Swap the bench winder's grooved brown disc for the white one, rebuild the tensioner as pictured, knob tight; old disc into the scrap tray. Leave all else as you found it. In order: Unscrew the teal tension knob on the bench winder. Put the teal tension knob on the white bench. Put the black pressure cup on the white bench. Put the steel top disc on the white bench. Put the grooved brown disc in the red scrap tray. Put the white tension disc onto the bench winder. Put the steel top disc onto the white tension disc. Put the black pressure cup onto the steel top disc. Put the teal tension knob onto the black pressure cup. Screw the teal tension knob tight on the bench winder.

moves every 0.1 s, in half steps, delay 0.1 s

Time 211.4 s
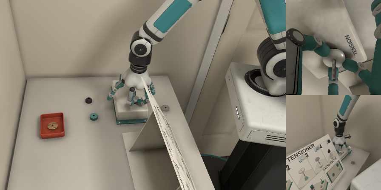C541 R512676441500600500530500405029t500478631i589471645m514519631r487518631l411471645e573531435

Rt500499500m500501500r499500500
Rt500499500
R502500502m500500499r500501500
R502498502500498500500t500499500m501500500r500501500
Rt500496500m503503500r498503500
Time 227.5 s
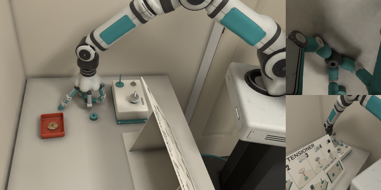C541 R467692450500600501574501433022t500481632i606466635m511515632r489515632l393465634e545563440

R506422499i495501503l505502504
R512402498
R524398496
R542402494i496501502
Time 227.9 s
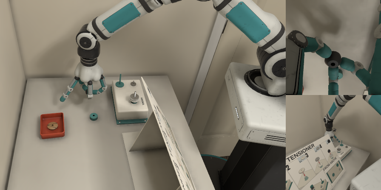C541 R469677450500600500574501433022t500481632i599468640m511515632r489515632l400467640e551554439

R563422489500498500500i495502503
R584448483
R598472481498498498500i495502503
R604490480
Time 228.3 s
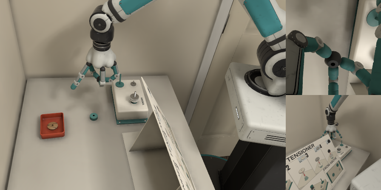C541 R482660447499600501575501434022t500481632i595469642m511515632r489515632l400468640e565538437

R604500480500498498500
R604504480
R587512485500498500500
R557522491
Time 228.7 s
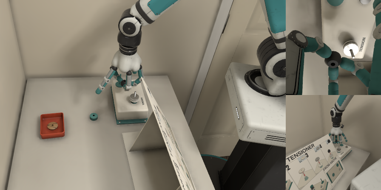C541 R504660442499600500576500435022t500481632i592470644m511515632r489515632l400468640e579528434

R530522496
R512510498500500498500
hold
hold
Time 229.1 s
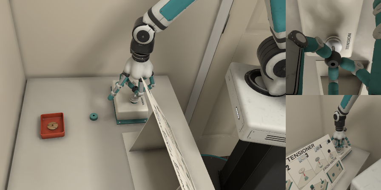C541 R512664441500600500576500435022t500481632i592470644m511515632r489515632l400468640e582526434

R502500502
R503504504
R503508504
R502510502
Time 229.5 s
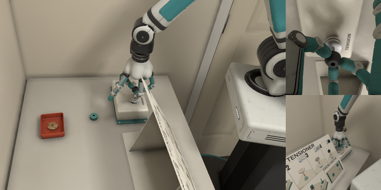C541 R513665441500600500576500436022t500481632i592470644m511515632r489515632l400468640e581527434

R500510502
R500508502
R502508502
R502510502
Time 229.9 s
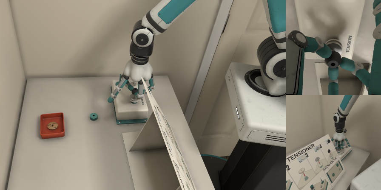C541 R512667441500600500576500436022t500481632i592470644m511515632r489516632l400468640e580527434

R502510502
R502510502
R502510502
R502508502
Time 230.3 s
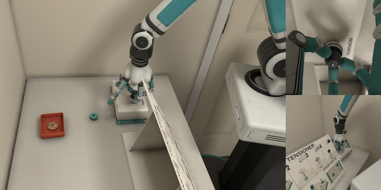C541 R513670441500600500576500436022t500481632i592470644m511515632r489516632l400468640e578528434

R502508502
R502510502
R502508502
hold
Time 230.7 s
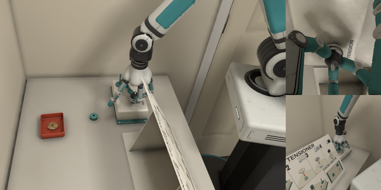C541 R513672441500600500576500436022t500481632i592470644m511515632r489516632l400468640e576529434

hold
R502498502
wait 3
R502500502t500505497m498496497r503496497
R500502502500498500500t500501500m500499500r501499500
Rt500499500m500501500r500501500
Rm500501500r499501500
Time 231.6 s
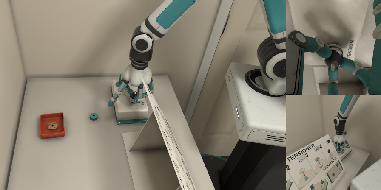C541 R513672441500600500577500436022t500481632i592470644m511515632r489516632l400468640e576529434

Rt500499500m501501500
Rt500498500m501501500r499501500
R502500500500498500500t500495500m503503500r497503500
R502496500t500491501i510497494m505507501r495506501l494498496
R502478502500496500500t500491501i515495490m506508501r495507501l491497493
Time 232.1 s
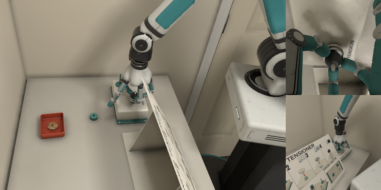C541 R513672441500600500578500437029t500477631i592470644m513518631r487518631l400468640e576530434

R502462502500492500500t500496501i516495489m503504501r497504501l493498494
R504462501500478500500t500500501i511497492r500501501
R502472502498462500500t500502500i508498494m499499500l495498495
R500484502498460500500r501499500l494498494
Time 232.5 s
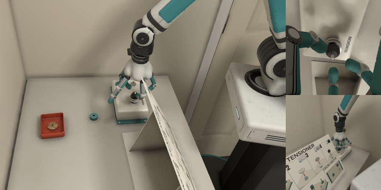C541 R513665441500600500585500447041t500471633i609465633m517523632r483523633l394466635e581527434

R500494502500466500500i503499497
R502498502500480500500l497499497
R502498500500494500500l499499499
Ri503499497
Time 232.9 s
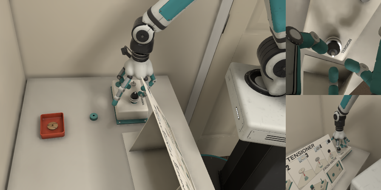C541 R512664441500600500594500466039t500473632i611464631m516522632r484522633l388464629e582526434

hold
R502500502
Rt500493506i498500501m504506506r496506506l503501503
Rt500473515i490503508m516521515r484521515l511504510
Rt500456516i481506513m526536516r473536516l520507515
Rt500452508i480507511m531542508r469542507l523508514
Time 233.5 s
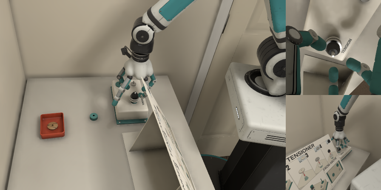C541 R513664441500600500594500466056t500464640i606466635m521529639r479529640l391464632e582527434

Rt500464500i486504506m521529500r479529500l518506509
Rt500479497i493502502m513517497r488517497l509503504
Rt500491498m505507498r495507498
hold
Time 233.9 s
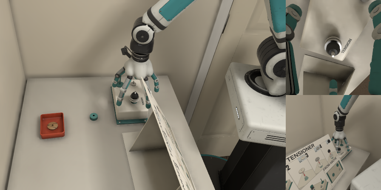C541 R513664441500600500594500466156t500413648i585472647m550569648r449569648l413472646e582527434

R502496502t500505500i498501500m499499500r501499500l502501501
R502486502t500510500i495502500m497496500r503496500l506502500
R500478500t500512500i492503500m495493500r505493500l509503500
R491474497500502500500t500509499i491503499m494492499r506492499l510503499
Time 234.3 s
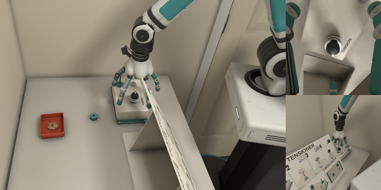C541 R513663441500600500594500466156t500416647i583473647m551570647r449570647l416473647e582526434

R479474493500506500500t500506499i490503499m494492499r506492499l509503499
R468480489500510500500t500505500i490503500m494492500r506492500l509503500
R459488486500512500500t500504500i490503500m494492500r506492500l510503500
R456494486500512500500t500505500i490503500m493491500r506491500l511503500
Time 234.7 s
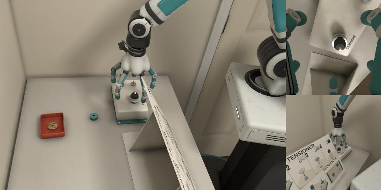C541 R508658439500600500592500462133t500426646i571477646m544560647r456560647l429477646e583526433

R455496484500512500500t500506500i489503500m493491500r507491500l511504500
R455498484500514500500t500507500i489503500m493491500r507491500l511504500
R455498484498514502500t500508500i489504500m493491500r507491500l511504500
R456500486498514502500t500508500i489504500m493490500r507490500l511504500
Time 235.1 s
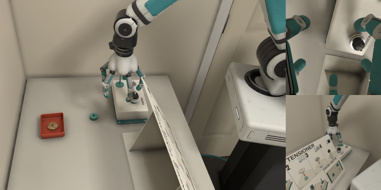C541 R498657436501600500588500452110t500433647i558481646m536550647r464550647l442481647e576530432

R457500486500514500500t500508500i489504500m493490500r507490500l511503500
R457504484500512500500t500508500i489504500m493490500r507490500l511503500
R457510484500512502500t500509500i489504500m493490500r507490500l511504500
R460518488500514502500t500510500i489504500m493490500r507490500l511504500
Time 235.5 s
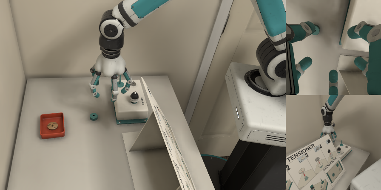C541 R489658432501600500583500445088t500442647i547485647m529540647r471540647l453485647e569534431

R464526489500512500500t500511500i489503500m493490500r507490500l511504500
R470534490500510500500t500511500i489503500m494491500r507491500l512504500
R477538493498508502500t500511500i495501500m497496500r503495500l505501500
R485540496t500511500i495502500m497496500r503497500l505501500
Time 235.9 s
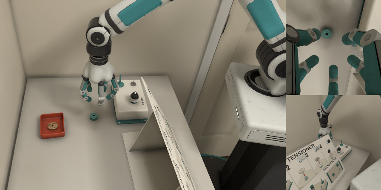C541 R479664429501600500577500436058t500456647i533489647m520527647r480527647l467490647e561541429

R491542497500504500500t500511500i497501500
R494538499t500502500i495502499m497496499r503496499l505502499
R498534500t500505498i488504496m493491496r506491496l511504496
R500526502t500502500i499500500m500501500r499500500l500501500
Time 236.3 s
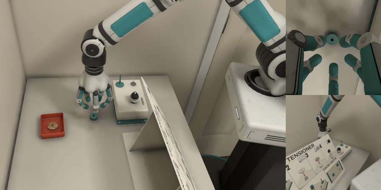C541 R476673428501600500575499434044t500468647i528491647m517523647r483524647l472491647e555547429

R502516502t500504499i498501499m499498499r501498499l503501499
R502508502t500508498i493502497m496494497r504494497l507502497
Rt500501500i504499501m502503501r498503501l496499501
Rt500499501
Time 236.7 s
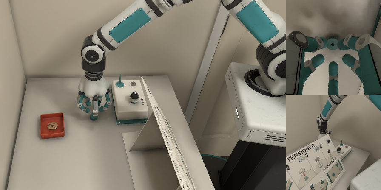C541 R476678428501600500575500434034t500472645i522493645m514519645r486519645l478493645e554549429

hold
R502500502
R502516500
R500534500500500502500
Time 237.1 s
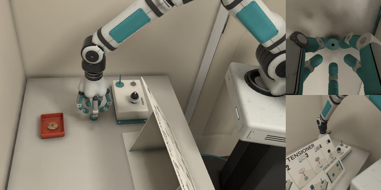C541 R476678428500600500575500434041t500471646i527491646m516523646r483523646l473492646e553549429

R500540500
R502534500
R502522502
R502514502
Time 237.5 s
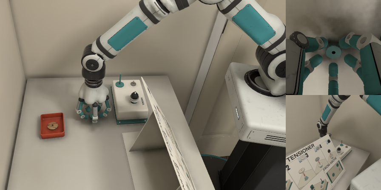C541 R475686428500600500575500434041t500471646i527491646m517523646r483523646l472492646e550553429

R502506502
hold
hold
Rt500501500i499500500m499499500r501499500l501500500
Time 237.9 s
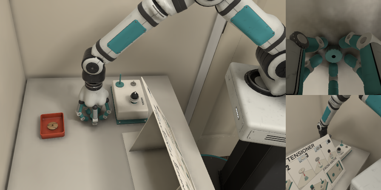C541 R475688428500600500575500434041t500471646i527491646m517523646r483523646l472492646e549555429

Rt500504500i496501500m498496500r503496500l504501500
hold
Rt500504500i496501500m497496500r503496500l504501500
Rt500504500i496501500m497496500r503496500l504501500
Rt500504500i496501500m497496500r503496500l504501500
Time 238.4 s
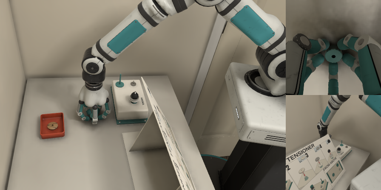C541 R475688428500600500575500434032t500476646i523492646m514519647r486519647l476493646e549555429

Rt500504500i496501500m497496500r503496500l504501500
Rt500504500i496502500m497496500r503496500l505501500
Rt500499500i498501500m500500499r501500500l501500500
Rt500503498i495502497m497495497r503495497l505502497
Rt500507496i490503494m493491494r506491494l510503494
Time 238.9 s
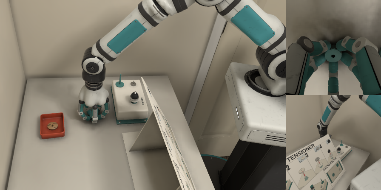C541 R475688428500600500575500434026t500479647i520493647m512517647r488516647l479493647e549555429

Rt500510495i487504492m491488492r509488492l514504492
Rm492489493l513504493
Ri488503494
Rm492490494r508490493
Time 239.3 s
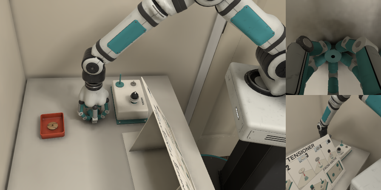C541 R475688428500600500575500434023t500480646i519494646m512515646r489515646l480494646e549555429

hold
hold
R502470502
R502438502
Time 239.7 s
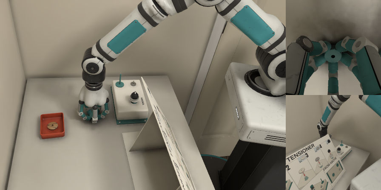C541 R476688428500600500575500434023t500480646i519494646m512515646r489515646l480494646e549555429

R507416503500498500500
R513406506500496500500
R524406511500494500500
R539412514500490498500
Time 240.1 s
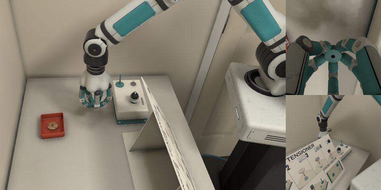C541 R477669428499600500576501435023t500480646i519494646m512515646r489515646l480494646e557545429

R560430521500482498500
R575450527498478500500
R586474532500476500500
R590492533500474498500
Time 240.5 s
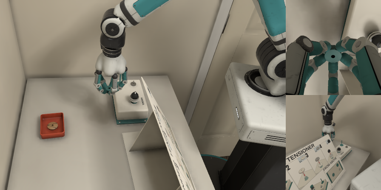C541 R491656433499600500584501447023t500480646i519494646m512515646r489515646l480494646e571533431

R592502533500474498500
R586508532500476500500
R562518523500484500500
R534524513500492498500
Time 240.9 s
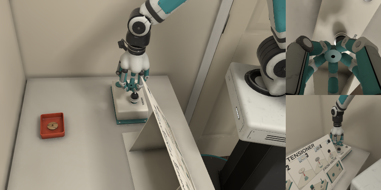C541 R510657440499600500593501463023t500480646i519494646m512515646r489515646l480494646e584525433

R515516506502496498500
hold
R502498500500500500500i488502494r508491494l513503494
hold
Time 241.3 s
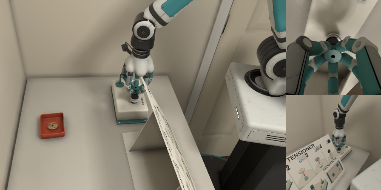C541 R513660441500600500594500466023t500480646i519494646m512515646r489515646l480494646e584525433

hold
R502502502
R502506502
R502508502
R502508502
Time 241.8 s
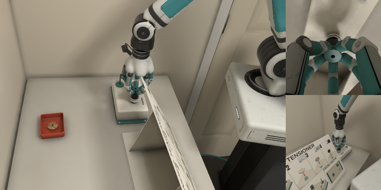C541 R513661441500600500594500466023t500480646i519493646m512515646r489515646l480493646e584525434

R502508502
R502508502
hold
hold
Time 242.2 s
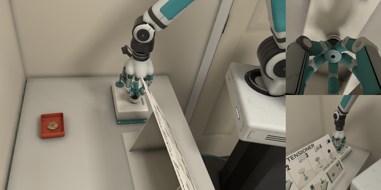C541 R513663441500600500594500466023t500480646i519494646m512515646r489515646l480494646e583526434

R502504502500542500500t500512494i484503492m489488492r510488492l516504491
R502504502500586500500i483503491m489487491r511487491l517505490
R502504502500602500500
R502504502500604500500l517504491
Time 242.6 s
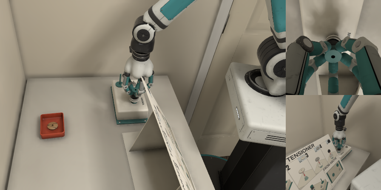C541 R513663441500600500572500431022t500480646i519494646m512515646r489515646l481494646e582526434

R502504502500604500500
R502504502500604498500
R502504502498604498500
R503504504500604500500
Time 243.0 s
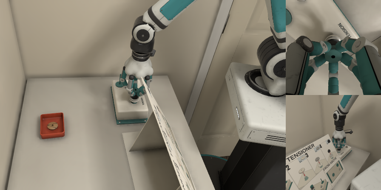C541 R512663441500600500502500400022t500480646i519494646m512515646r489515646l481494646e582526434

R505504503500604500500
R504504501500604500500
R504504501500604498500
R504504501500602498500m488488491l517503491
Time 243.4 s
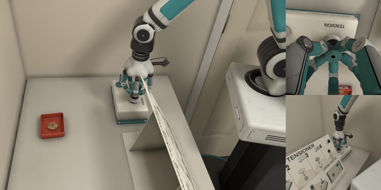C541 R512663441499600500430500428022t500480646i519494646m512515646r489515646l481494646e582526434

R504504501500604500500
R504504501500604500500
R504504501500604500500
R504504501498596500500
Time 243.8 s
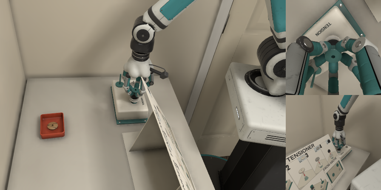C541 R512663441500600500400500498022t500480646i519494646m512515646r489515646l481494646e582526434

R504504501498560500500
R504504501500522498500
hold
hold
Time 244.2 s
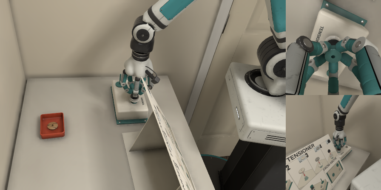C541 R512663441500600500406500534022t500480646i519494646m511515646r489515646l481494646e582526434

R502498502
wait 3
R504502501t500510495i486503493m489490493r509489493l515503493
R504504499t500504498i494501497m495496497r504495497l506501497
R504504499500498500500t500499500i500499500m501500500r500501500l499500500
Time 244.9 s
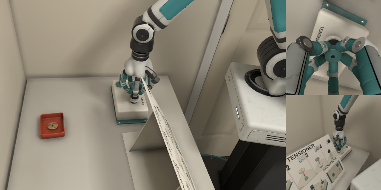C541 R512663441500600500406500534023t500480646i519494646m511515646r489515646l481494646e582526434

Ri501500500m501500500
Rt500499500i501500500m501500500r500501500
R502504502500492500500t500499500i501499500m500501500l500499500
R502502502500456500500t500498500i502499500m501502500r499501500l498499500
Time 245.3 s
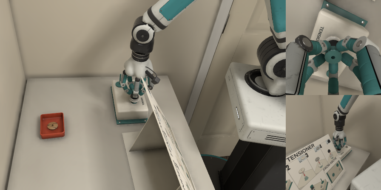C541 R512663441500600500405500533026t500478646i521494646m513516646r488517646l479494646e582526434

R502498502498418500500t500496500i504498500m502504500r498503500l496498500
R502496502498402500500t500497500r498503499l497499500
R502496502500398502500i502499500m501502500
R502498502500398502500t500499500m501502500r498503500l499500500
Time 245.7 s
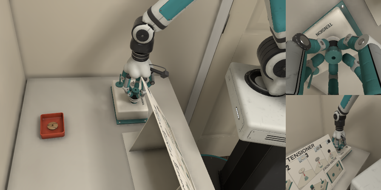C541 R513664441500600500404500473033t500475646i524492646m515520646r486519646l476492646e582526434

R502498500500398500500i501500500l499500500
R502498500500398500500t500499500
R502498502500398500500m501501500
R502496502500398500500
